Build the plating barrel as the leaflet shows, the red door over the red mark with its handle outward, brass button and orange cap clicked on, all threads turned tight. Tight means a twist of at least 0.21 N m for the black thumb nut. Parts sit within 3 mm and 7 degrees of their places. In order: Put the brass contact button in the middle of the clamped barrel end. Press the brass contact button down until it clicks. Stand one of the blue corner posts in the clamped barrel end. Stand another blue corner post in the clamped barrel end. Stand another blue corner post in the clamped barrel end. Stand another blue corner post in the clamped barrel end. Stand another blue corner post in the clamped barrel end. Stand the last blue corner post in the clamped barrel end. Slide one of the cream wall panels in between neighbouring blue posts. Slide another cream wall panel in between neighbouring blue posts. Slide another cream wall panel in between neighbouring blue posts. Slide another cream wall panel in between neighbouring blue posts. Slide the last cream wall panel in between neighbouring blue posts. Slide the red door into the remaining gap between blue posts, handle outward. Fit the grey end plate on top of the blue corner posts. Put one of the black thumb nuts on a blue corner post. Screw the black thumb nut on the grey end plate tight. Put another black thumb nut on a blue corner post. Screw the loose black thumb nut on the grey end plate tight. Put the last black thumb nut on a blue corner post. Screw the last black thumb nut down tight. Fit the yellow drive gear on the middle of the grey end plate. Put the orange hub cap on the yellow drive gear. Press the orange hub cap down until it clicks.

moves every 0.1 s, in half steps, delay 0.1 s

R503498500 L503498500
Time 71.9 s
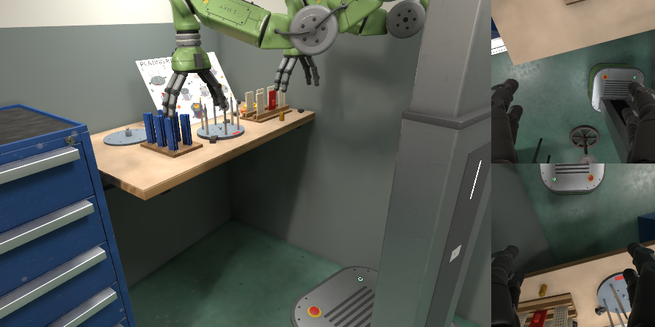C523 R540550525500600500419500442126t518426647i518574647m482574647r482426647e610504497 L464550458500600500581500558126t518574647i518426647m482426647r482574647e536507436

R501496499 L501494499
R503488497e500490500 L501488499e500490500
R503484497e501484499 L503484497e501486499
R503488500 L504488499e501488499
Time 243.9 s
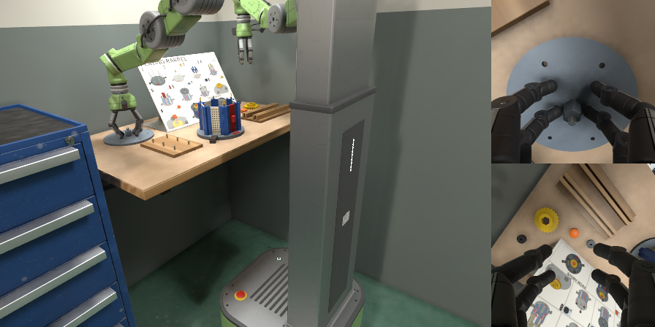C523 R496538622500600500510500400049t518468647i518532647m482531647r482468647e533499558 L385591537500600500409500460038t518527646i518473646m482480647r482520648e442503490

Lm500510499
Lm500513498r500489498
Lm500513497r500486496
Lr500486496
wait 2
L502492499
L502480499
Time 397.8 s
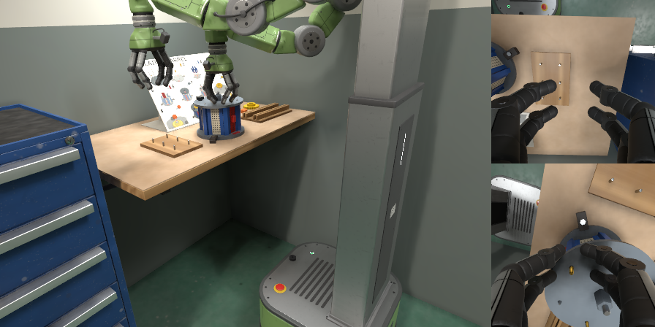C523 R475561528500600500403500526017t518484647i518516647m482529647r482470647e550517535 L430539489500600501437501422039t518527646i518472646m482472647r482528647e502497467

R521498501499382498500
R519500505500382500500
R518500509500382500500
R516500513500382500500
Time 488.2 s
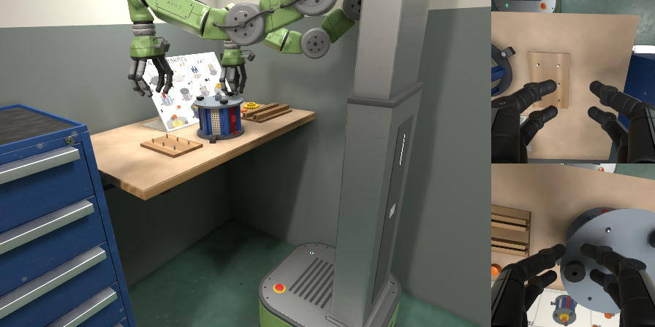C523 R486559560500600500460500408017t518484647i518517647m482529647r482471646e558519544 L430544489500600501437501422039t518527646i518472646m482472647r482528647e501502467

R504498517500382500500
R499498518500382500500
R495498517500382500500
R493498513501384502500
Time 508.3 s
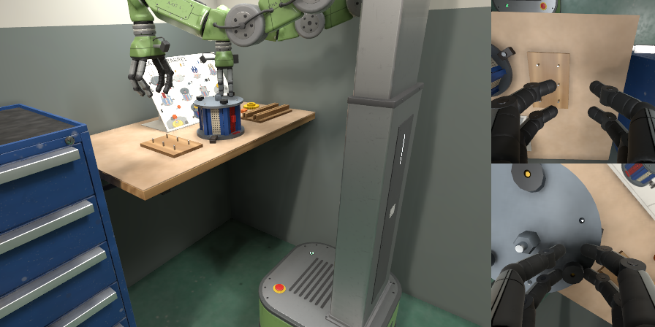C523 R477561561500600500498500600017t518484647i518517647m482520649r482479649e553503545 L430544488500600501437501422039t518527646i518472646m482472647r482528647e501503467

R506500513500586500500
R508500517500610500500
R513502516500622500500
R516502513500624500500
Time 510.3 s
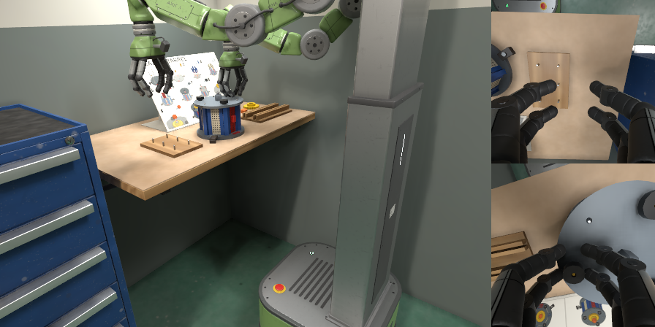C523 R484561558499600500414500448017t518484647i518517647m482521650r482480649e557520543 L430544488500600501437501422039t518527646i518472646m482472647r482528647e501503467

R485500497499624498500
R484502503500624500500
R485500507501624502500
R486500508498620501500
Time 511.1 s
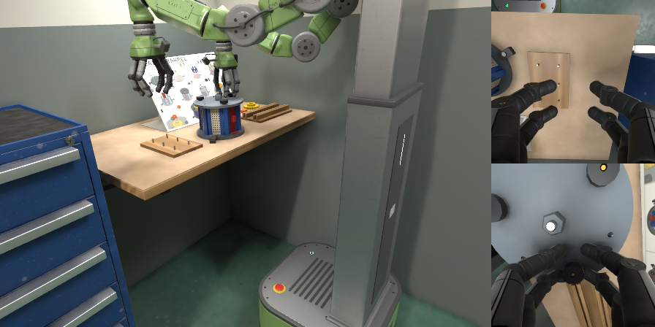C523 R478561559500600500445501583017t518484647i518517647m482519649r482479649e550522545 L430544489500600501437500422039t518527646i518472646m482472647r482528647e501503467

hold
hold
Rm500509500r500491500
Rm500508500
Rm500508499
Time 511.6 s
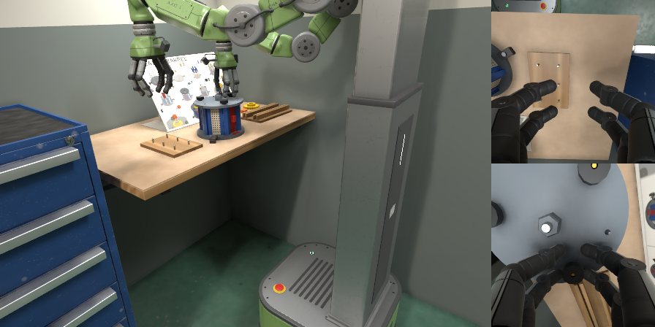C523 R478561559500600500447500585017t518484647i518517647m482520649r482478649e550522545 L430544488500600501437501422039t518527646i518472646m482472647r482528647e501503467

Rm500507499r500494499
Rm500504498r500498498
Rm500502499r500500498
Rm500500499
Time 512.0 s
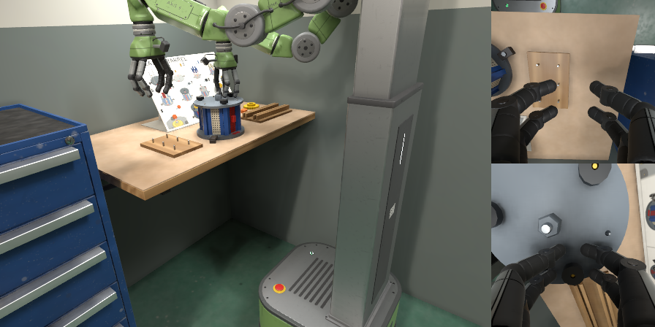C523 R478561559500600500447500585017t518484647i518517647m482529648r482470649e550522545 L430544488500600501437501422039t518527646i518472646m482472647r482528647e501503467

Rm500500499r500501499
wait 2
R505496496500476500500
R508494494500448500500
R514496492500416500500
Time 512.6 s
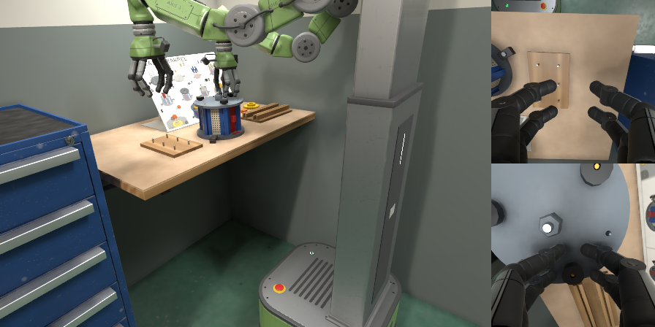C523 R478561559500600500442500581017t518484647i518517647m482529647r482471647e550522545 L430544489500600501437501422039t518527646i518472646m482472647r482528647e501503467

R517498492500394500500
R519500492500382500500
R520498497500378500500
R521498501500378500500
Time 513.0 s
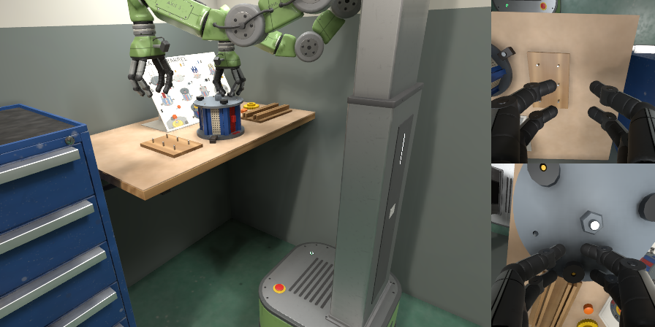C523 R481561557500600500403500525017t518484647i518517647m482529647r482471647e553522544 L430544488500600501437501422039t518527646i518472646m482472647r482528647e501503467

R519498505500380500500
R519500508500378500500
R517500512500378500500
R514500514502378499500
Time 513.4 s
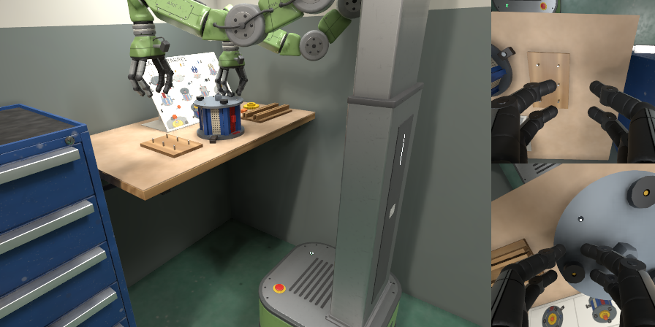C523 R484560558499600500418499442017t518484647i518517647m482529647r482471647e557521543 L430544488500600501437501422039t518527646i518472646m482472647r482528647e501503467

R511498517502378499500
R507500518500378500500
R502500519500380500500
R498498517500380500500
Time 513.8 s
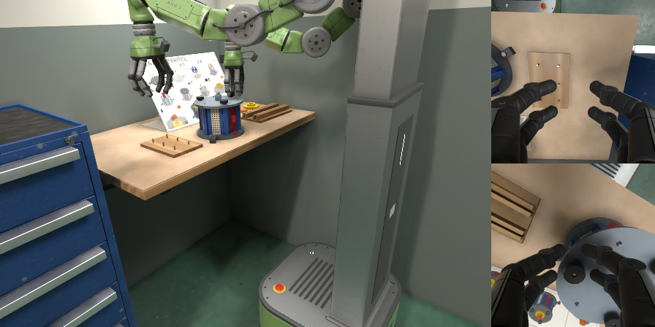C523 R486561561500600500492500400017t518484647i518517647m482529647r482471647e559518544 L430544489500600501437501422039t518527646i518472646m482472647r482528647e501503467

R495498517500378500500
R491498515501378502500
R489498512501378502500
R486498508501378502500
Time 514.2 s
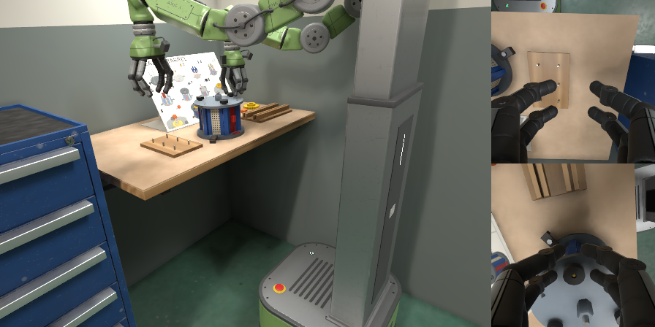C523 R485561565500600500571500429017t518484647i518517647m482529647r482471647e558515545 L430544489500600501437501422039t518527646i518472646m482472647r482528647e501503467

R487498506500380500500
R486498501500380500500
R485498497500378500500
R485500494501378502500
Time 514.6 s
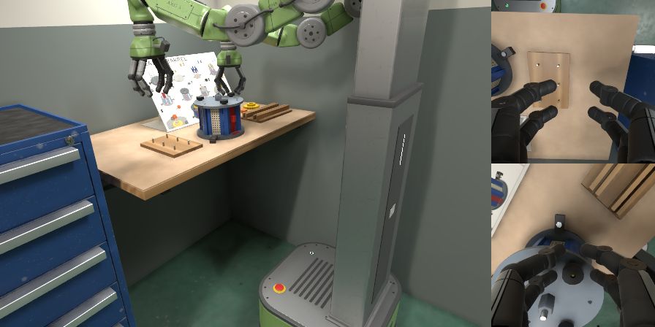C523 R481561566501600500600499508017t518484647i518517647m482529647r482471647e555511546 L430544489500600501437501422039t518527646i518472646m482472647r482528647e501503467

R487500490500380503500
R490502488498380501500
R493502485500382500500
R496504485500402500500
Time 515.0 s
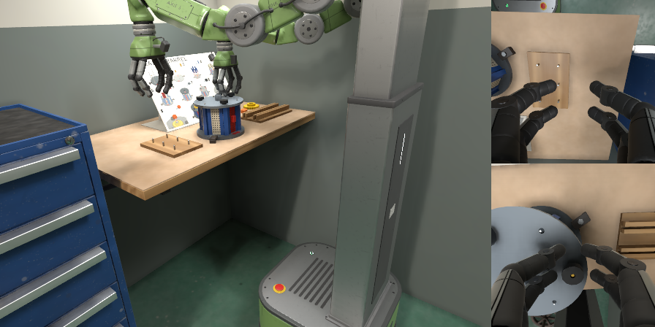C523 R478561564500600500558500581017t518484647i518517647m482529647r482471647e553507546 L430544489500600501437501422039t518527646i518472646m482472647r482528647e501503467

R500504487500430500500
R501502494500462503500
hold
R503498500500498500500
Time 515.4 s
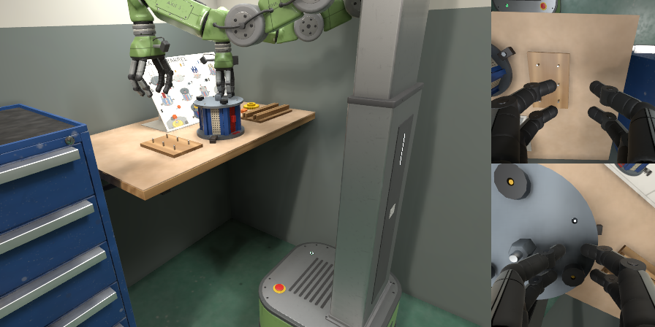C523 R477562562500600500508500600017t518484647i518517647m482529647r482471647e552506545 L430544488500600501437501422039t518527646i518472646m482472647r482528647e501503467

hold
hold
hold
R503496500
hold
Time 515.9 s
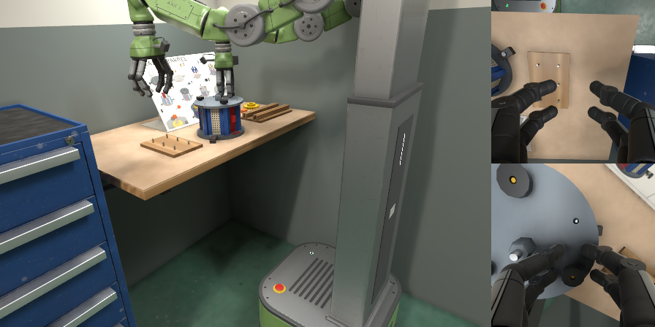C523 R477562562500600500507500600017t518484647i518517647m482529647r482471647e552506545 L430544489500600501437501422039t518527646i518472646m482472647r482528647e501503467

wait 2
Rm500488501r500511501
Rm500480494r500520494
Rm500480494r500520494
Rm500480492r500520492
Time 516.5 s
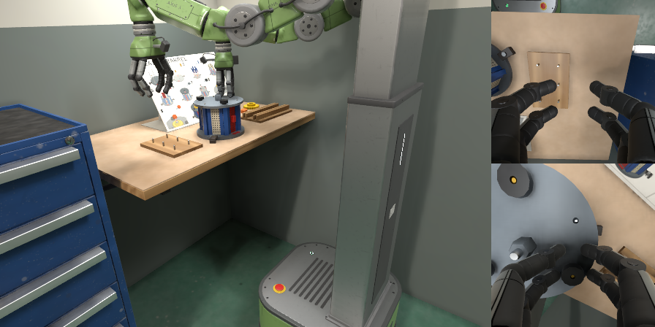C523 R477562562500600500507500600017t518484647i518517647m482521647r482478647e552505545 L430544489500600501437501422039t518527646i518472646m482472647r482528647e501503467

Rm500480492r500520492
hold
Rm500481492
hold
hold
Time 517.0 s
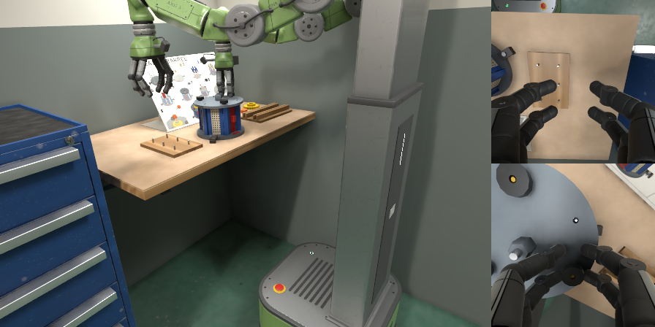C523 R477562562500600500507500600017t518484647i518517647m482519645r482479646e553506545 L430544489500600501437501422039t518527646i518472646m482472647r482528647e501503467

hold
R503496503500524500500
R503496507500554500500
R507496512500586500500
R510496515500608500500
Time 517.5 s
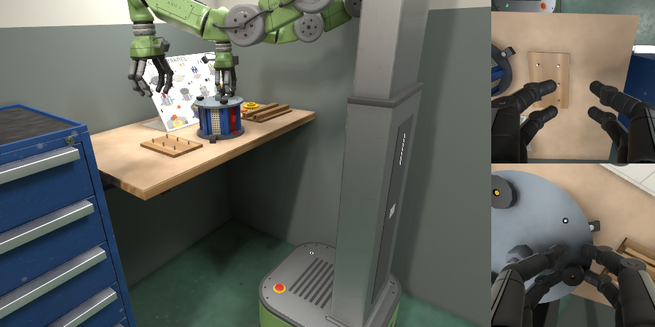C523 R478562563500600500532500595017t518484647i518517647m482519645r482479646e553506545 L430544489500600501437501422039t518527646i518472646m482472647r482528647e501503467

R513496516500620500500
R516496513500624500500
R518496509500624500500
R519496505500624500500
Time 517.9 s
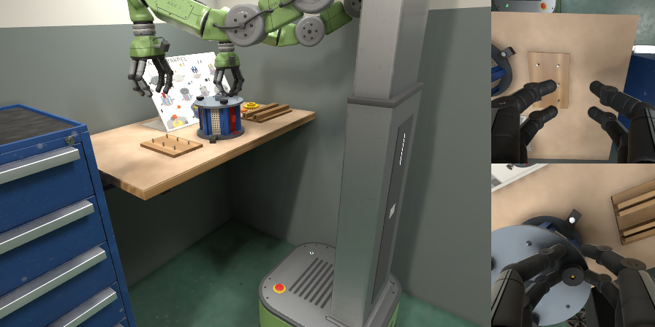C523 R480562565500600500592500538017t518484647i518517647m482519645r482479646e554510546 L430544488500600501437501422039t518527646i518472646m482472647r482528647e501503467

R520496502500624500500
R520496499500624500500
R519496495500622500500
R518496491500622500500
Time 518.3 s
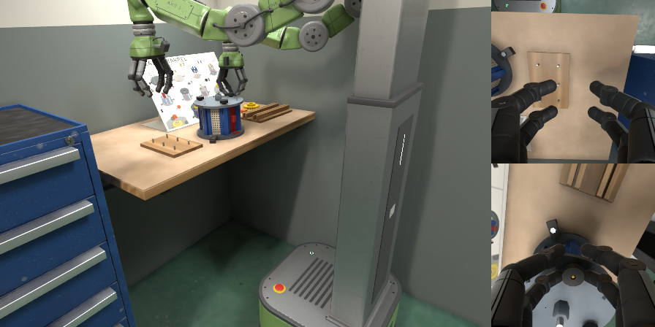C523 R484562565499600500588500453017t518484647i518517647m482520645r482480646e557514546 L430544488500600501437501422039t518527646i518472646m482472647r482528647e501503467

R514496489500624500500
R512496486499624498500
R507496484499624498500
R505496483500620500500
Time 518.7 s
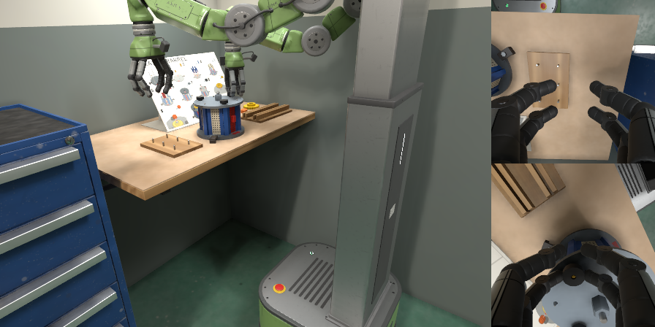C523 R486562562500600500520500402017t518484647i518517647m482520645r482480646e559517544 L430544488500600501437501422039t518527646i518472646m482472647r482528647e501503467

R502496486500600500500
R502496490500574500500
R503496495500540500500
hold
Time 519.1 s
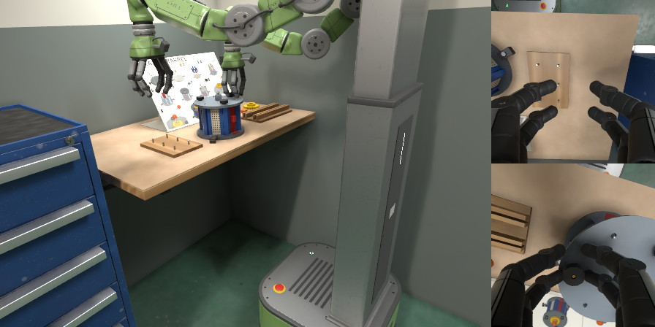C523 R486562559500600500457500410017t518484647i518517647m482520645r482480646e558520544 L429544488500600501437501422039t518527646i518472646m482472647r482528647e501503467

hold
R503496497501522502500
R501496494501550502500
R495496491500580500500
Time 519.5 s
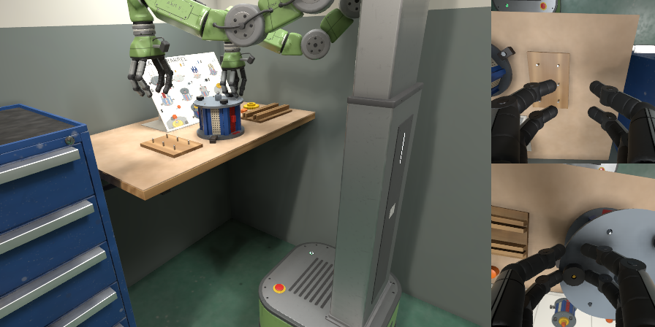C523 R485562559500600500446500416017t518484647i518517647m482520645r482480646e558520544 L429544489500600501437501422039t518527646i518472646m482472647r482528647e501503467

R492496491498598501500
R494496492500590500500
R495498497500568500500
R497498500501538502500
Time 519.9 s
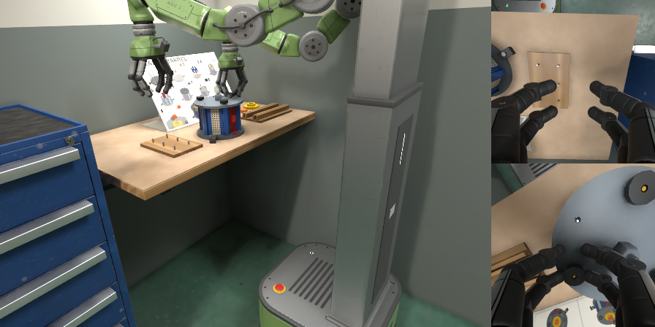C523 R483562557501600500408500462017t518484647i518517647m482520645r482481645e556521543 L430544488500600501437501422039t518527646i518472646m482472647r482528647e501503467

hold
R503498500
hold
R503498500500506500500
R497496500500534500500
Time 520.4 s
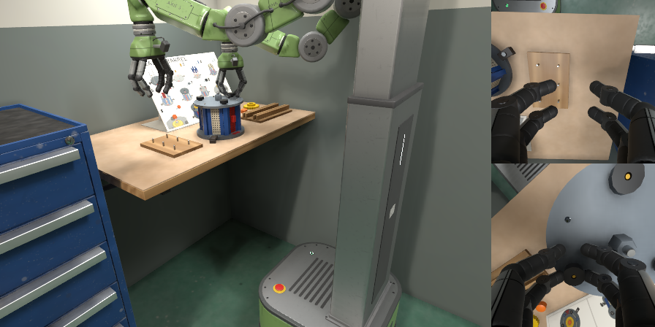C523 R483562557500600500404500472017t518484647i518517647m482520645r482481645e556522543 L430544488500600501437501422039t518527646i518472646m482472647r482528647e501503467

R494498499500560500500
R496498498500548500500
hold
hold
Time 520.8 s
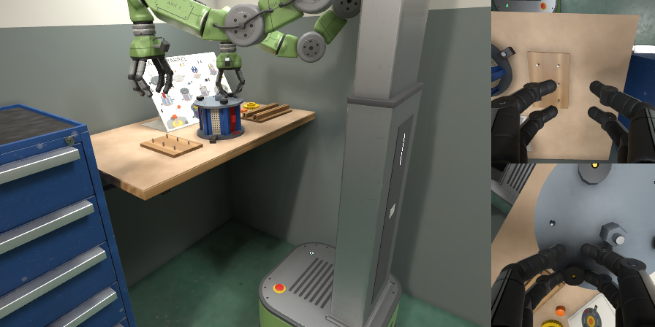C523 R482562557500600500400500500017t518484647i518517647m482520645r482481645e554522544 L430544489500600501437501422039t518527646i518472646m482472647r482528647e501503467

R503496500500502500500
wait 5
R503496500
hold
hold
R497496500501536502500
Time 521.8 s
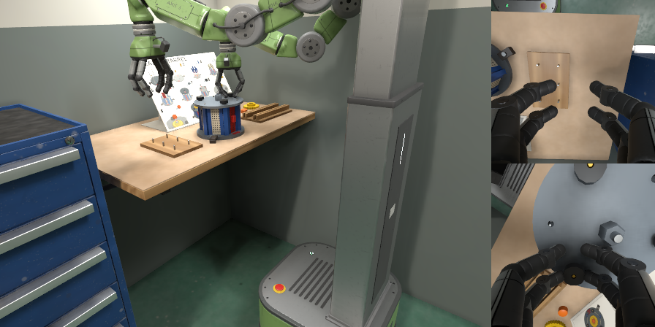C523 R482562557500600500400500501017t518484647i518517647m482520645r482481645e554522544 L430544489500600501437501422039t518527646i518472646m482472647r482528647e501503467

R493496501501564502500
R496496501500552500500
hold
R503496500
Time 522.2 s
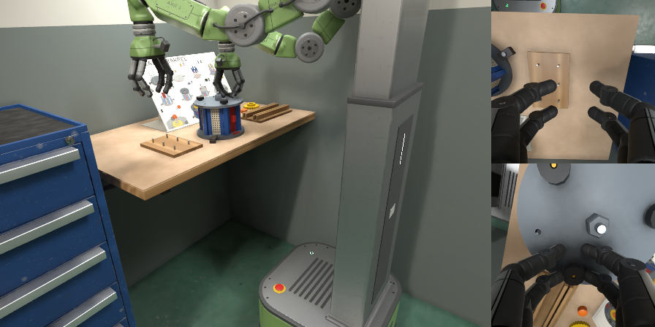C523 R480562557500600500404500529017t518484647i518517647m482520645r482481645e553522544 L430544489500600501437501422039t518527646i518472646m482472647r482528647e501503467

R503496500
Rm500485495r500514495
Rm500495499r500505499
Rt500499500i500501500m500501500r500499500
Rt500498500i500502500m500501500r500499500
